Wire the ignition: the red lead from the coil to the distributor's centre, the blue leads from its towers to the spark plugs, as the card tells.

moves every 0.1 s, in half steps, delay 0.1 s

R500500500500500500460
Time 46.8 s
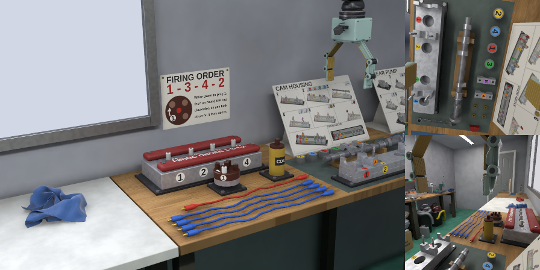C517 R631591686500600500452500588176e673423613

R490502493502506499460
R474508482502516496460
R458514471501526494460
R448518464502534493460
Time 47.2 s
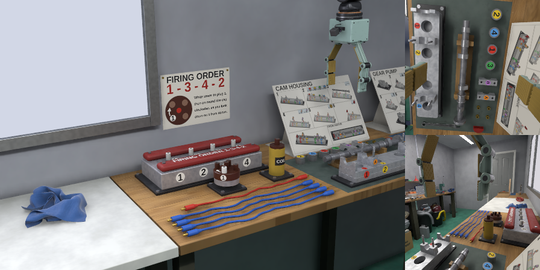C517 R628592684502600501459500591143e672424613

R444518460502536493460
R442518456502536493460
R441518459501536492460
R440518458500538493460
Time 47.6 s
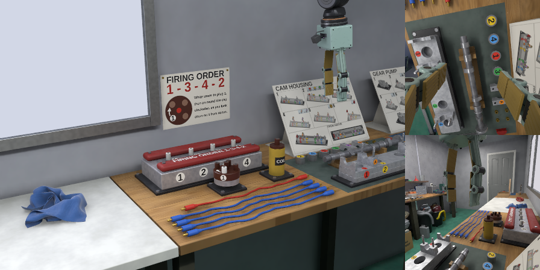C517 R616596675508600501485500599085e662426610

R439518456500538493460
R440520458498536494460
R439518459498536494500
R441520459497538492500
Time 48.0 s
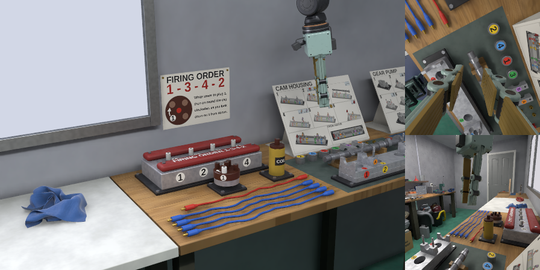C517 R602599666515599499513499599028e650430609

R439518459495538494500
R437520457495536494500
R440520458496536495500
R440520458496538495500
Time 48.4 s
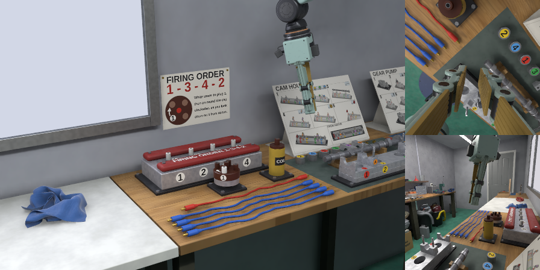C517 R589603657520598492540499591024e638437609

R441518459494538495500
R440520460492538496500
R437522460492538496500
R439522459492536496500
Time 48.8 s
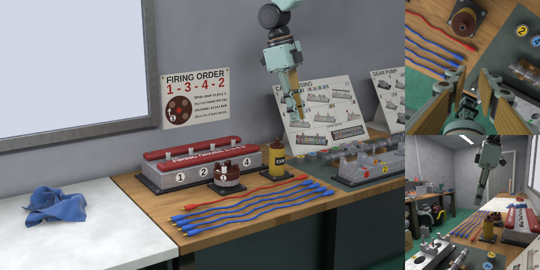C517 R576608648522596483565498576024e627444610

R440522460490536497500
R440520460492538499500
R438520462492538499500
R438520462490538500500
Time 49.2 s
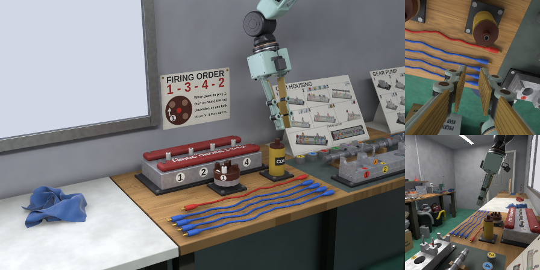C517 R563612639520594473583498556024e618452612

R441522462490538500500
R441520462490540500500
R440522460488540501500
R439522463490538503500
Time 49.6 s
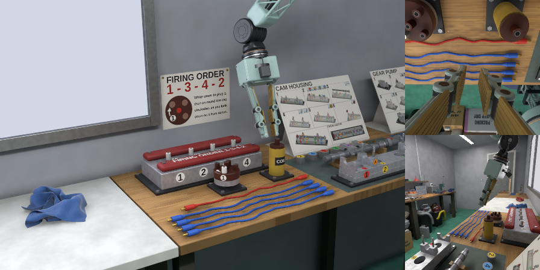C517 R550617630514592463595498530024e611459613

R441520462490538503500
R441520462490540503500
R441522465491540504500
R441522462489538506500
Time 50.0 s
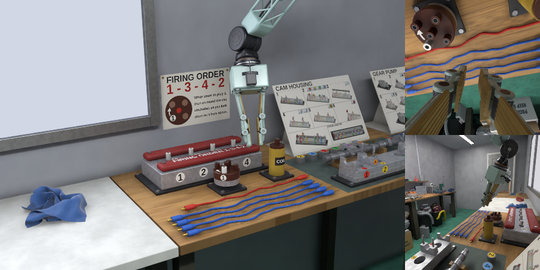C517 R537621622503589455600498503024e606464614

R440522460489538506500
R441522462489540506500
R442522464492540506500
R442522464493540508500
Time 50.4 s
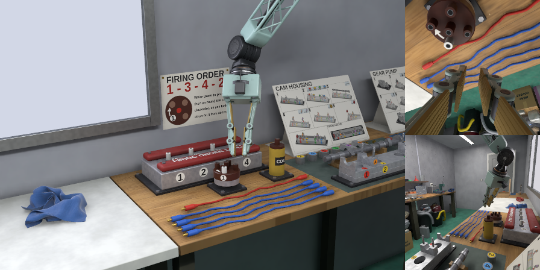C517 R524626613489586450597498475024e603468613

R441524462492540509500
R443524461492538509500
R441526462492538509500
R441526462493540508500
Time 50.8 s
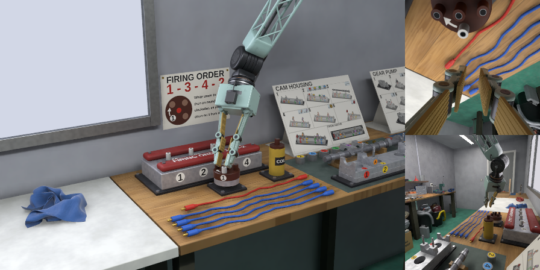C517 R511632604472582450586499450024e599469610

R442526464494540509500
R443528461494540509500
R444530462496538511500
R447532463496536511500
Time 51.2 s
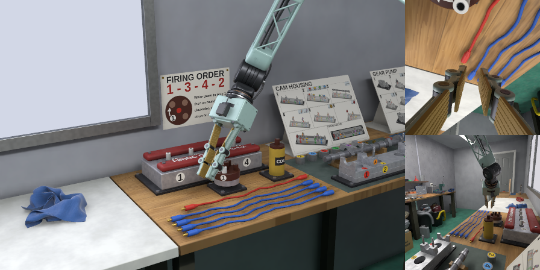C517 R498638595455578456569499427024e594472604

R453534468497532510500
R465534477498526507500
R476526485501518504500
R489516496
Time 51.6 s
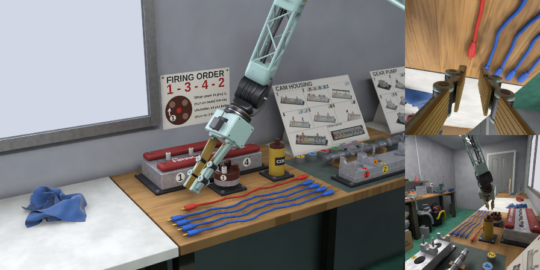C517 R489645588444575465552499415024e588476598

R498508501
hold
hold
R500500500
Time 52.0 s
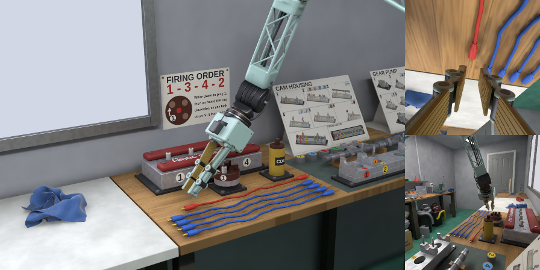C517 R488646588442575466550500414024e586478596

hold
R498508501498502504500
R499526506494504509500
R496542508494504509500
R492550503
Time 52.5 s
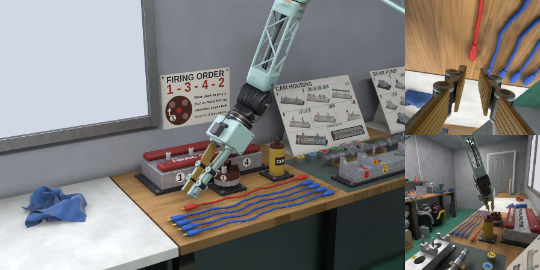C517 R488649588440573466549500413024e585480598

R492544496
R493530498
R497514500
R500506500
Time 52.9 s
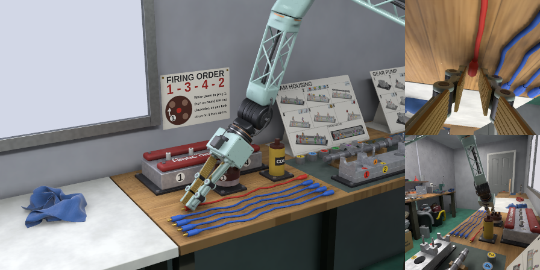C517 R486658588438571465549500413024e581489600

hold
hold
R500502500500500500476
hold
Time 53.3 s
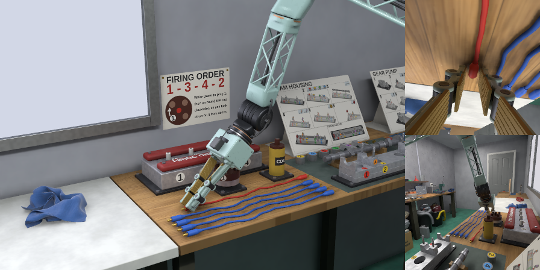C517 R486658588438571466549500413024e580489600

hold
R500500500
hold
hold
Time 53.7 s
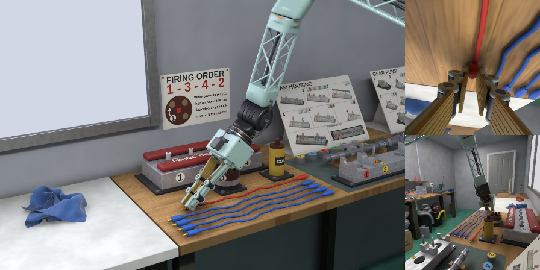C517 R486658588438571466549500413014e580490600

hold
hold
R503478500
R505454504500496497500
R513440508504488492500
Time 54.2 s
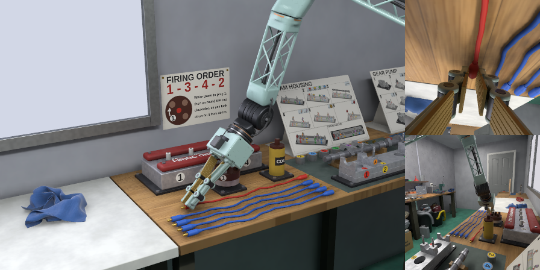C517 R487656588438570466549500413014e581488600

R520444513508480487500
R523452517511476484500
R525460519512476483500
R525466519513476480500
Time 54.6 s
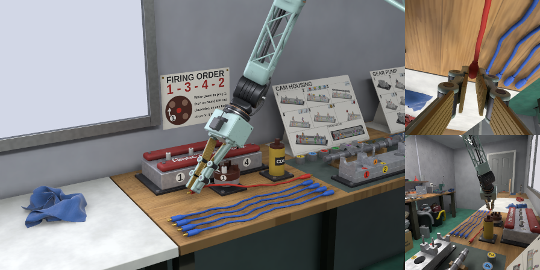C517 R491644591449577462560501420014e588478599

R525472519514476482500
R523474520517476482500
R525478519520474480500
R524480522523474480500
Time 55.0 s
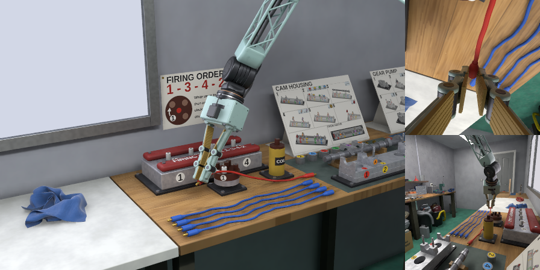C517 R496638595465586463573500432014e591472598

R523482523525474481500
R524484522525474481500
R523486523527474482500
R521486521528474484500
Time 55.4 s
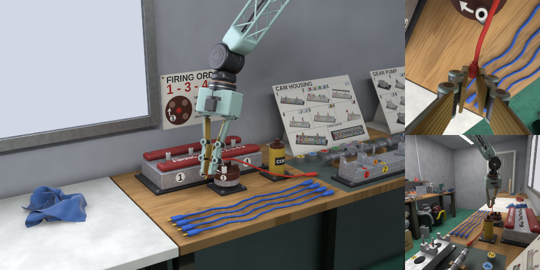C517 R502634600483595473585500447014e592469593

R520486520531474484500
R519484521532474486500
R516484521530474487500
R517482519532474489500
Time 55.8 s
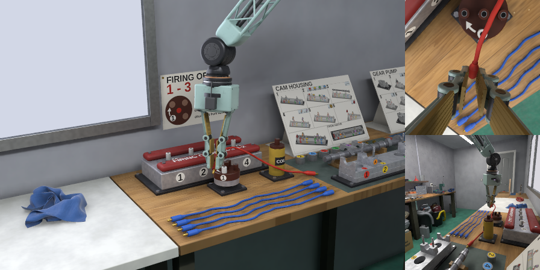C517 R506631605496599491594501465014e591466586

R517482519533474490500
R516482518533474490500
R513482518532474493500
R513480518531474494500
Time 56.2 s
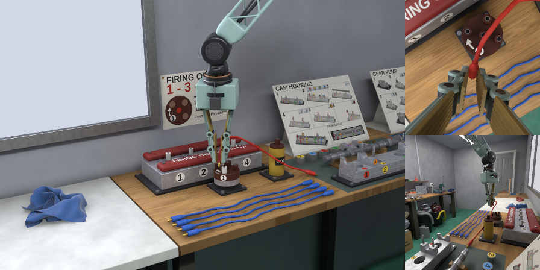C517 R510628609501599511599501483014e591463578

R515478519532474496500
R513480520533474497500
R512482519533474500500
R512480516533474500500
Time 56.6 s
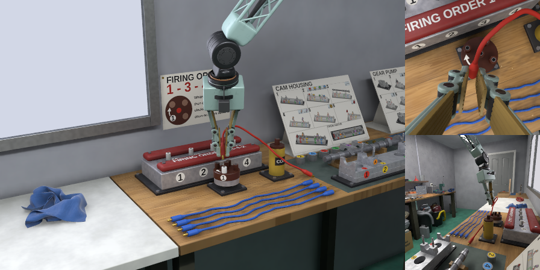C517 R513624613499595532600501503014e593458570

R512482519531474501500
R511486517531474504500
R509490518528474507500
R508492517525474506500
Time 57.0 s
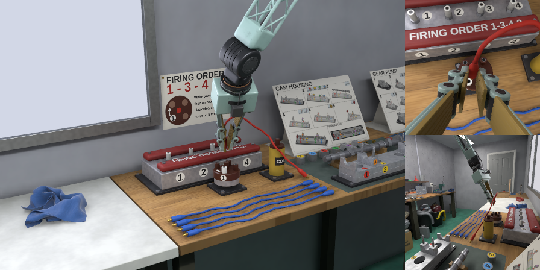C517 R515620617488586550598501522014e596454564

R508500517524476505500
R508508514521478504500
R506514515518478507500
R505528514515480506500
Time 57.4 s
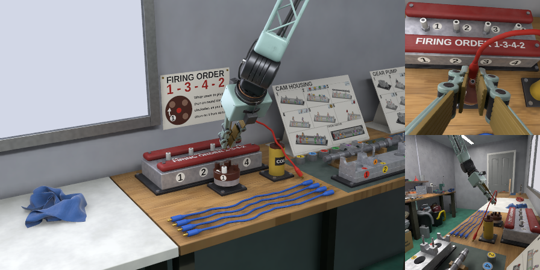C517 R517621621475577559592500539014e597453562

R506540511512484506500
R502540506508490504500
R501530502
R500516500
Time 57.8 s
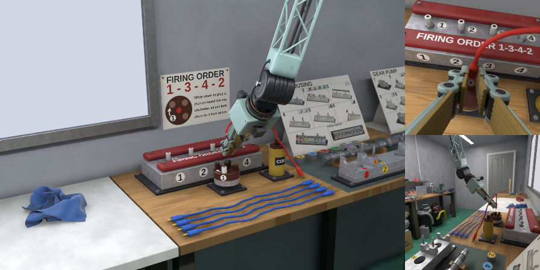C517 R518628623466571562588500548014e592459563

R499508498
hold
hold
hold
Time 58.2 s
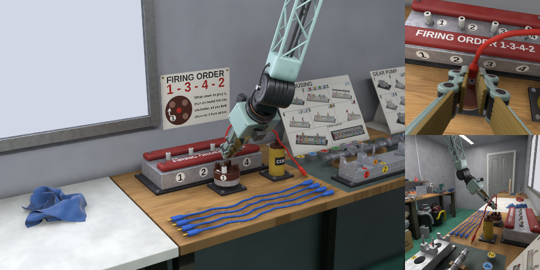C517 R518630622466571562588500548014e590460564

hold
R501502502
R501506502502500499500
R502512499
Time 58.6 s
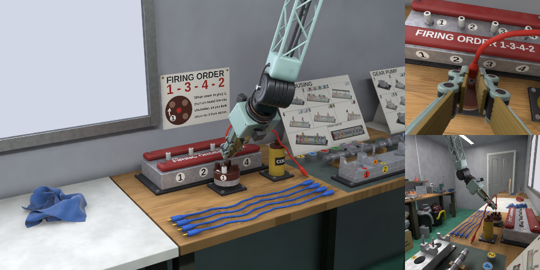C517 R518630623466571562588500548014e590460564

R502514499503500500500
R502516499
R500518500500500500500
R500520500497500500500
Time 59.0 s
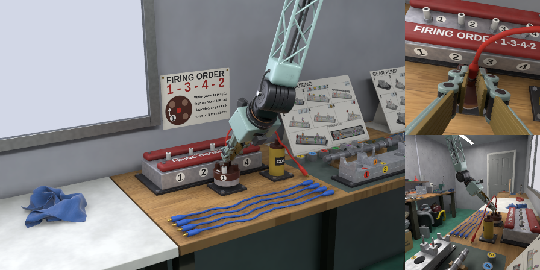C517 R518633622466570563588500548014e588463563

R501522502496500498500
R501526502495500496500
R501532502494500495500
R500534500
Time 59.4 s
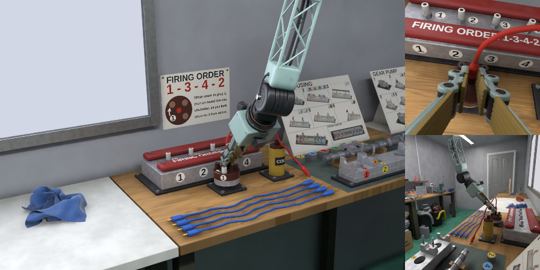C517 R518636622466571562588500548014e587465564

R501536502
hold
hold
R501532502
